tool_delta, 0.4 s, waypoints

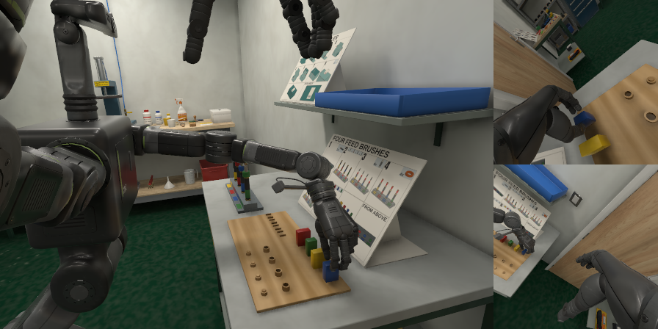R 9 -35 286, 0 100 0, 98 0 21, 96, tips 15 -12 123, 21 106 124, 4 106 125, -13 107 122, -28 104 102. L 171 400 543, 5 100 1, -22 0 98, 26, tips 15 -26 125, 23 -67 125, 6 -68 125, -10 -40 66, -22 -39 60. Base. Camera 462, -2 28 96, 100 7 0

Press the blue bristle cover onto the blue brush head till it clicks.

R500500500 L500501514500500500474t500489500i500509500m500508500r500500500l500500500 B500500500
